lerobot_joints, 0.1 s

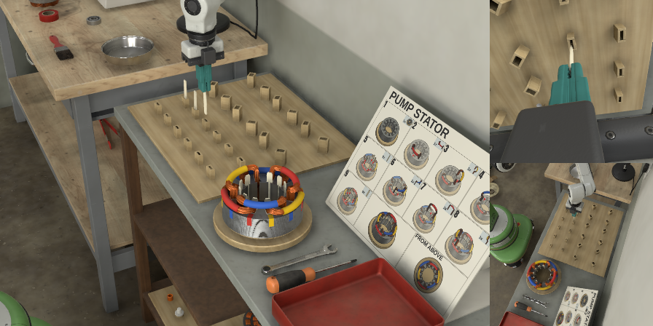R joints -60 83 110 117 -74 -75 36, 679 10 138, 1 0 -100, -99 11 -1, 2. Torso joints 531. Base. Camera -132 -1470 1007, 44 71 -55, 84 -54 -1
{"j1.pos": -59.6, "j2.pos": 83.1, "j3.pos": 110.1, "j4.pos": 116.8, "j5.pos": -74.1, "j6.pos": -75.4, "j7.pos": 35.6, "grip.pos": 2, "t1.pos": 531.4, "forward.pos": 0.0, "left.pos": 0.0, "turn_left.pos": 0.0}

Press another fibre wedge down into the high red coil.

{"j1.pos": -56.9, "j2.pos": 83.6, "j3.pos": 104.0, "j4.pos": 119.6, "j5.pos": -77.3, "j6.pos": -81.4, "j7.pos": 33.2, "grip.pos": 0, "t1.pos": 531.7, "forward.pos": 0.0, "left.pos": 0.0, "turn_left.pos": 0.0}
